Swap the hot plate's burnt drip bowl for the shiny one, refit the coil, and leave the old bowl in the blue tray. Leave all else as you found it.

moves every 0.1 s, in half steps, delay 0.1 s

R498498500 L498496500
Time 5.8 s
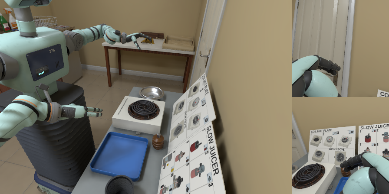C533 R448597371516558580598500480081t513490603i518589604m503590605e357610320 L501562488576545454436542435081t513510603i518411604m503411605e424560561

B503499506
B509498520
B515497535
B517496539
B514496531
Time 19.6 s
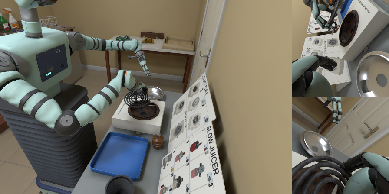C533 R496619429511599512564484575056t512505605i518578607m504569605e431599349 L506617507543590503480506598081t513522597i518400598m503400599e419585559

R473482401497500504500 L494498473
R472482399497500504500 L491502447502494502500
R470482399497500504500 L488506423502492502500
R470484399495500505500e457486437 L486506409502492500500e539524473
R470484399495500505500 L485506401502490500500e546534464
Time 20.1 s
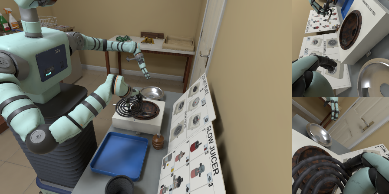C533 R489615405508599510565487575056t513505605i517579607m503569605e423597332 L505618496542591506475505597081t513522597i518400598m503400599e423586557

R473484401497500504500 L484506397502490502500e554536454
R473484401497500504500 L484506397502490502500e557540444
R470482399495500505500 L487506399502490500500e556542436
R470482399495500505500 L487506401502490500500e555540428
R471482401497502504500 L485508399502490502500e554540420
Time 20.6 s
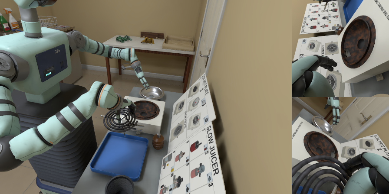C533 R482611377505600506565492575056t513505605i517579607m503569605e409591316 L502621468540591513466502594081t513522597i518400598m503400599e438596544

R471482401497502504500 L485508401502490502500e549536413
R470484399495500505500 L485506405502490500500
R473482401 L486504411502492500500
R473482405497500504500 L489504435502494500500
R474484413495502505500 L493502463500496500500
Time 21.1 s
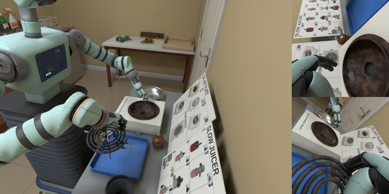C533 R473607347502600503566497575056t514505605i517579607m503569605e391582304 L498624439538591520456498590081t513522597i518400598m503400599e451606517

R479488436t500513499m501500500 L496500484
R487490461
R494492483
hold
R498496500
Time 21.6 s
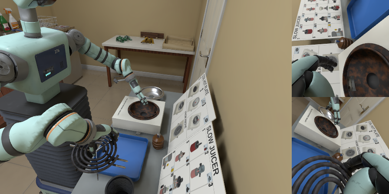C533 R470605335500600501566499575056t513505605i517579607m504569605e387579302 L497625436537591520455498589081t513522597i518400598m503400599e452606515

hold
hold
hold
R497494504 L499496504
R497494506 L499496506
hold
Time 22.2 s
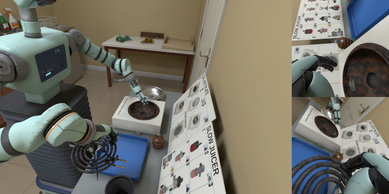C533 R470605334500600501567499575056t513505605i517579607m504569605e386578302 L497625436537591520455498589081t513522597i518400598m503400599e452606515

hold
hold
L502506500499500504500
L506518497495500511500
L511534492490500519500
L517548488487500524500
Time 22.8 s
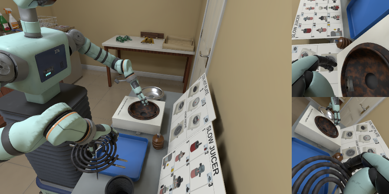C533 R469605335500600501566499575056t513505605i517579607m504569605e387578302 L498627436533592519455498589081t513522597i518400598m503400599e452606515

L519548487487500524500
L515542490488500520500
L507538495493500511500
L500532500497500504500
L498522502
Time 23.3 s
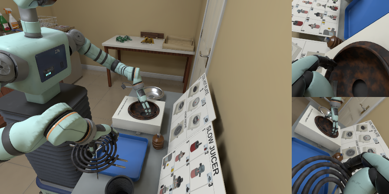C533 R470605335500600501566499575056t513505605i517579607m504569605e387578302 L502640432515598510456498590081t513522597i518400598m503400599e451609512

L498514502
L498506502
hold
hold
hold
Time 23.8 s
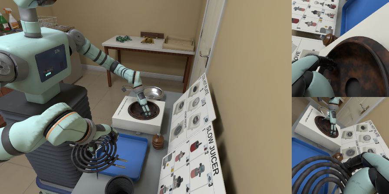C533 R470605335500600501566499575056t513505605i517579607m504569605e387578302 L502645432514599509456498590081t513522597i518400598m503400599e449611512

Lt500505496i500494495m500494495
Lt500509492i500490491m500489491
Li500491493
Lt500505495
Lt501504496
Lt501505496i500498499m500496498
Lt501506495i500498498m500495497
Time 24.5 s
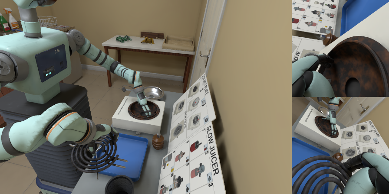C533 R470605335500600501566499575056t513505605i517579607m504569605e387578302 L502645432514599509456498590081t513527592i518391591m504392592e449611512

Lt500507495i500497498
Lt500508494m500494497
Lt500508492i500497498m500494496
Lt501509491m500493496
L498490502t501510490i500497497
L498478502t500510490m499493495
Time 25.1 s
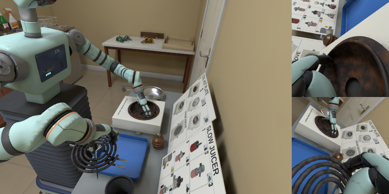C533 R470605335500600501566499575056t513505605i517579607m504569605e386578302 L502644432514599509456498590081t513527592i518390590m504391592e449611512

L498458502t500510491
L498434500t500510490m499492495
L498434502
L498450502t501511490i501496497
L498468502t502511490m499491494
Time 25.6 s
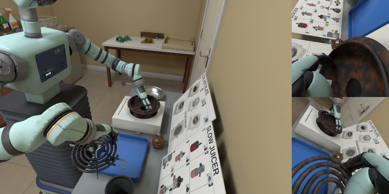C533 R470605335500600501566499575056t513505605i517579607m504569605e386578302 L502632432515598509456498590081t512529590i517391590m504392592e454605513

Lm499490494
Lt502512489
Lm499489494
Li501495497m499489493
L495496493t502513488e500508488
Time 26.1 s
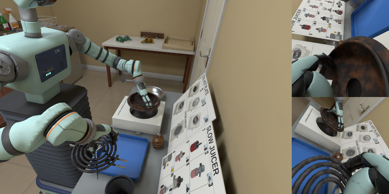C533 R470605335500600501566499575056t513505605i517579607m504569605e386578302 L502629432514599509456498590081t513529590i518391590m504392592e455604513

L491496479m499488493
L482496458t501514487m498488492
L473496431498500498500t501514486i501495496
Rt502513500i500491501m499500501 L466498414m498487492
L463498406t500515484m498487491
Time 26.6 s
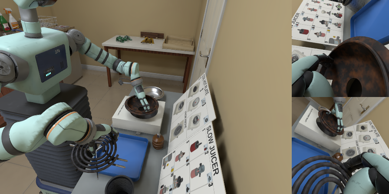C533 R470605335500600501566499575056t513505605i517579607m504569605e387578302 L498629420515599509456499590081t514529591i518391590m504391592e457606501

L461498404498500498500t500515484i501494495
L461498404t501516483m498486490
L461496406
L461496404498500498500t503516483
L461498404496500499500t503516482m498485490e499476419
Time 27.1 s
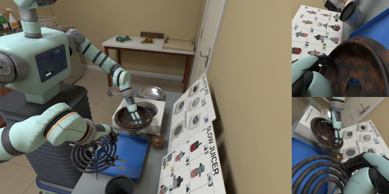C533 R470605335500600501566499575057t514505605i518578607m503570606e387578302 L488630392515598508455499590081t512529591i518391590m504391592e457605477

L461502404t503517481m498485489e498470422
L464516414t504517481i501493495
Rt500513499 L470536425498500498500i501493494m497484488
L479556446t505517480
L487572476
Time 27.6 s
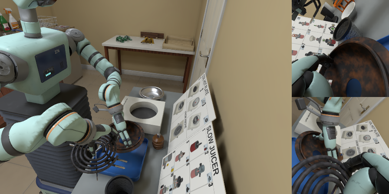C533 R470605335500600501566499575057t514505605i518578607m503570606e387578302 L479637368516598508455500589081t512529590i517391590m504391592e452602458

L493572495t504517479i502492494m498483487e485514494
L498558502e498502500
L499540504t503517479e502496500
L501522504m497482487
Rt500513500m501498500 L501508504i502492493m497482486
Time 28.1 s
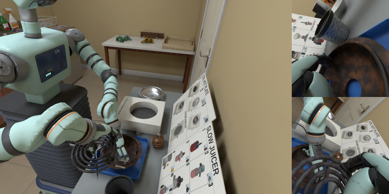C533 R470605335500600501566499575057t513505605i518578607m503570606e387578302 L478653366517598507455501589081t510529590i517391591m504391592e450603457

L496500503t505518478i502491493
Lm498482486
Li503491493m498481486
Lm498481485
Lt506519477i504491492
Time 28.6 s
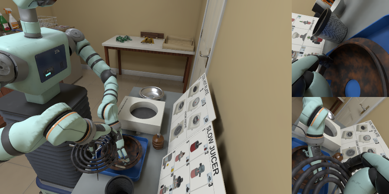C533 R470605335500600501566499575057t513505605i518578607m504570606e387578302 L478654366516598507455501589081t508529590i517391591m503391592e450604457

Lt505504500i502503503m500498501
L498496502t505499503i501505504m500502503
L498496502t504498503m500504503
Lt502493505i500507505m501506504
Lt501498502m501506504
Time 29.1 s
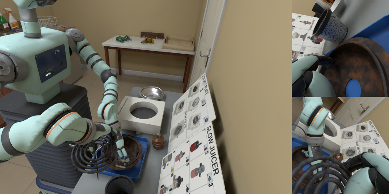C533 R470605335500600501566499575057t513505605i518578607m504570606e387578302 L478654366516598507455501589081t512527593i518396595m503395595e450603457

Lt500498501i500504503m501505504
Lt500499500
L499490504t500498501
L499478504
L498462502t500498502
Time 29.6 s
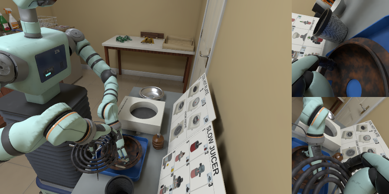C533 R469605335500600501566499575057t513505605i518578607m504570606e387578302 L478653366516598507455501589081t513523595i518400598m504399599e450603457

L498438502t500497502i500502501m500502500
L499422506t501485507i500512505m500507502
L502420518500502498500t500499500i500500499m499500500
L507432535t500503499i500497499m500498500
L514456563502500498500m500496499e527494551
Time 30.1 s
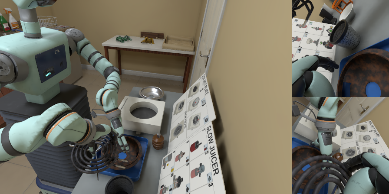C533 R469605335500600501566499575057t513505605i518578607m504570606e387578302 L479634369517598506456502590081t513518599i518403599m503401600e456599462

Rt502513499i499491501 L519478584503500496500i500497499e526502571
L521490594503500496500t500501499
L523496598504502497500
L523498600504502497500
R498494502498500500500 L524500602505502495500
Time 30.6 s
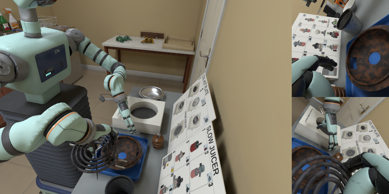C533 R470605335500600501566499575056t514505605i518578607m504569606e387578302 L485631394521597508457502590081t513521597i518400598m504400599e461601485

L523500600505500495500
L523498600504500497500
L524498602504502497500
L523498600503502496500
L523498600503500496500
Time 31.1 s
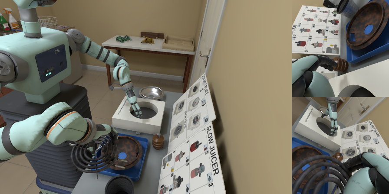C533 R470605335500600501566500575056t514505605i518578607m504569606e387578302 L492630421526596510459501591081t513521597i518400598m504400599e459600510

L524498602505500495500
L523498600505502495500
L523498600
L523498598503500496500
L523498598503500496500
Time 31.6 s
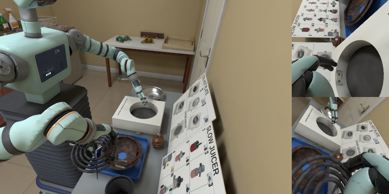C533 R470605335500600501566500575056t514505605i518578607m504569606e387578302 L499630449530594513460500592081t513521597i518400598m504400599e451592533

L523498598503502496500
L523496598503502496500
L523496598503500496500
L523498598503500496500
L521498598503502496500
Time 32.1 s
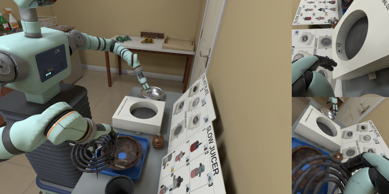C533 R470605335500600500566500575056t514505605i518578607m504569606e387578302 L506630476534593515461499592081t513521597i518400598m504400599e440581549

Rt500513500 L521504598503502496500
L522518592503500496500
L519526580503500496500
L512520557
L506510533502500498500
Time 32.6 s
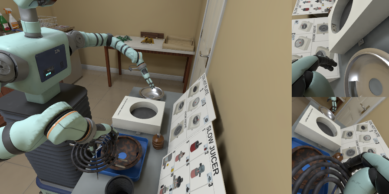C533 R470605335500600500566500575057t513505605i518578607m504569606e387578302 L511635498538591517462498593081t513521597i518400598m504400599e433575555

L502502514
hold
hold
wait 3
L498496498
hold
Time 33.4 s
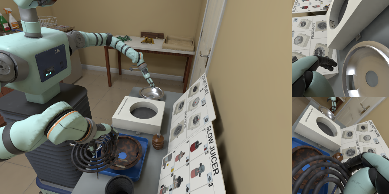C533 R470605335500600500566500575057t513505605i518578607m504569606e387578302 L512636500538591518462498592081t513521597i518400598m504400599e432574556

hold
L499506496497500504500
L505516493495498511500
L511532489492498519500
L514544484489498526500
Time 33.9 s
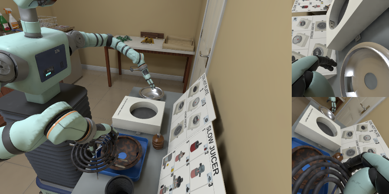C533 R470605335500600500566500575057t513505605i518578607m504569606e387578302 L513639499533593516461498592081t513521597i518400598m504400599e435578553

L514544482489496524500
L512538484490496519500
L505536491495498511500
L500532498499500504500
L496522501
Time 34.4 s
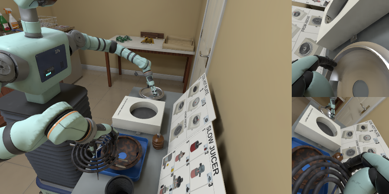C533 R470605335500600500566500575057t513505605i518578607m504569606e387578302 L516651495515598508460498592081t513521597i518400598m504400599e440587546

L498512500
L498506500
L498500500
hold
hold
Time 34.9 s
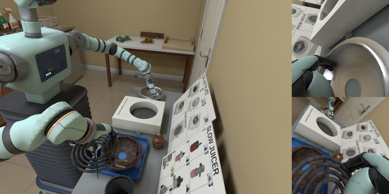C533 R470605335500600500566500575057t513505605i518578607m504569606e387578302 L516654495515599508460498592081t513521597i518400598m504400599e440588546

hold
Lt500503498i500498498m500497498
Lt500508494i500492494m500492494
Lt500510492i500490492m500490492
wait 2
Lt500504496i500498498m500495496
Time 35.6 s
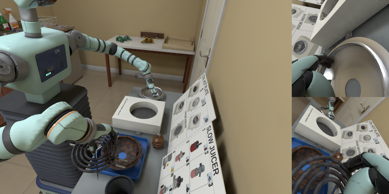C533 R470605335500600500566500575057t513505605i518578607m504569606e387578302 L516654495515598508460498592081t513528592i518391591m504393593e440588546

Lt500505495
Li500498498m499496497
Lt500505495m499495497
Lt501506494
Li500497498
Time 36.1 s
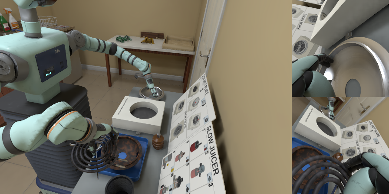C533 R470605335500600500566500575057t513505605i518578607m504569606e387578302 L516655495515599508460498592081t512528591i518391590m503391591e440588546

L498494500t501507494m500494497
L498482500t501508494
L498468500t501508493
L498444500t501509492
L498424502t501510492m499493496
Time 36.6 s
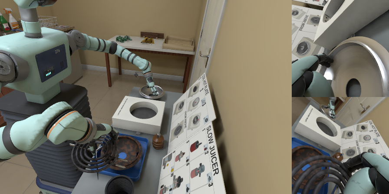C533 R470605335500600500566500575057t513505605i518578607m504569606e387578302 L516650495515598508460498592081t513528591i518391590m504391592e440587547

L496416501t501510492
L496418501t501510491i500496497
L498436500t500511490m499492495
L500458500i501496497
L498480500t500512489m500491494
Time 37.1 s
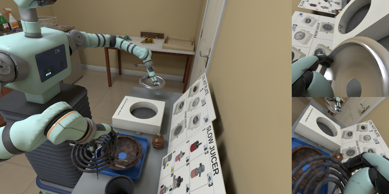C533 R470605335500600500566500575057t513505605i518578607m504569606e387578302 L516630495515598509460498592081t513529591i518391590m503391592e440575551

Lt500512489i501495497
Lt500512488m499490494
Lt500513488
L498496500t500513487m499489493
L497496494i500494495
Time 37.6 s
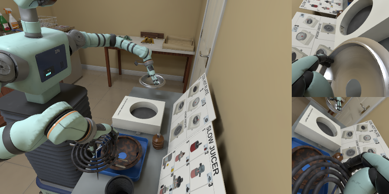C533 R470605335500600500566500575057t513505605i518578607m504569606e387578302 L516630495515598508460498592081t513529591i518391591m504391592e440574551

L494496483t501514486
L489496463
L483496436498498498500t501514485i500493494m498488492
L481496416t501515484
L478496408498498500500t502515484
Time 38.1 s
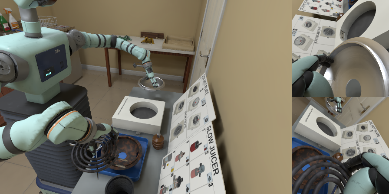C533 R470605335500600500566500575057t513505605i518578607m504569606e387578302 L513630481516598508459499591081t512529590i517391591m503391592e444576547

L477496406498498500500t503515484i501493494m499487492
L477496404498498498500t503515483m499487491
L477496404498498498500t504516483i501492494m499486491
L475498406498498498500t504516482i501492493m499486490
L475498406t505516482i501491493m499485490
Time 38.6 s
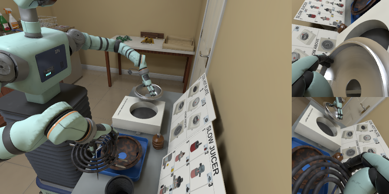C533 R470605335500600500566500575057t513505605i518578607m504569606e387578302 L507630455516598507457500590081t512529590i517391591m503392592e453583535

L477496406498498498500
L478498412t504516481m499485489
L482504426i501491492m499484489
L485518448
L490532473498498498500t503517480i501490492m498484488
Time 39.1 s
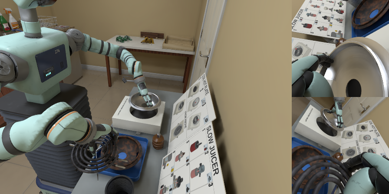C533 R470605335500600500566500575057t513505605i518578607m504569606e387578302 L503631434516598507456501590081t512529590i518391590m504391592e460588522

L495536493m498483488
L498528502i501490492
L498516502t504517479i502490491m498483488
L498504502
Li502489491
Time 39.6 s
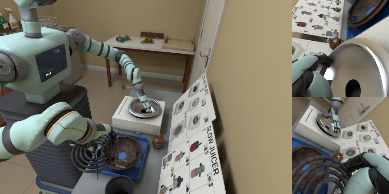C533 R470605335500600500566500575057t513505605i518578607m504569606e387578302 L502640431517598506455502589081t509529590i517391590m503391592e459594518

Lt506518478i502489491m498482487
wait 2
Lm498482486
L499496504i503489490
Lt506519477
Li503488490
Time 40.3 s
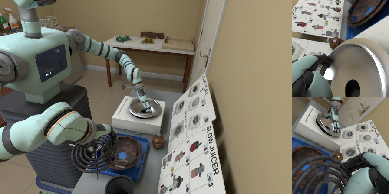C533 R470605335500600500566500575057t513505605i518578607m504569606e387578302 L502639432517598506455502589081t508528590i517391590m504390591e459594519

Li503488490
Lt506519476m498481485
Li503488489
L498498500t506520476
L496504501498498500500t507520476
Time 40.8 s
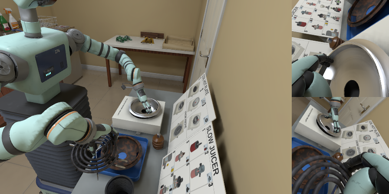C533 R470605335500600500566500575057t513505605i518578607m504569606e387578302 L502640432517598506455502589081t505528590i517391591m504390591e459594518

L494510501i503488489
L494516501500498502500t507521475i503488488
L496518501500498502500
L496514501i504487488
L496508503
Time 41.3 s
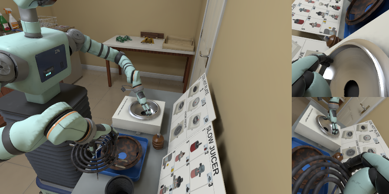C533 R470605335500600500566500575057t513505605i518578607m504569606e387578302 L502644431515599506453502588081t505528590i517391590m504390591e458596518

L498506502
Lt508522474
hold
Li505488489m499483487
L500504502502500500500t510509497i503499501m500498501
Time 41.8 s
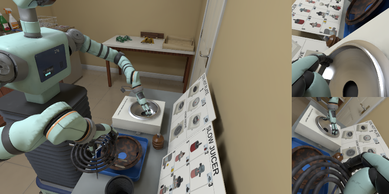C533 R469605335500600500566500575057t513505605i518578607m504569606e387578302 L501644431516599505453503588081t503527590i517390590m503389590e457597518

Lt510501502i502508507m500508507
L498502502t508499503i501506505m500510508
Lt505495504i500508506m500506505
Lt501492506i499505503m500502501
Lt501485508i499516507m500507502
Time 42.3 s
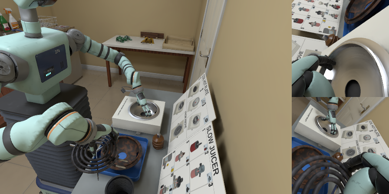C533 R470605335500600500566500575057t513505605i518578607m504569606e387578302 L502645431516599506453502588081t513526594i518398596m503397598e457597518

Lt500502499i500502501m500502501
L498494502t500501499m500501501
L498480502t500496501i500502501m500502501
L495462505501500496500t501478507i500515504m500509502
L487448510505500489500t500501500i500498499m500499500
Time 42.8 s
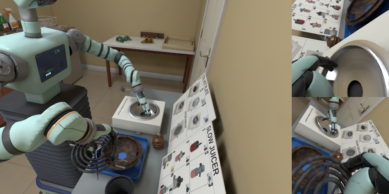C533 R470605335500600500566500575057t513505605i518578607m504569606e387578302 L501641431517598506453502588081t513514600i517408601m503403600e458595519

L482440515510500483500
L476442519513498478500
L477448521513498476500m500498499
L482460517510500481500
L487474512507500489500
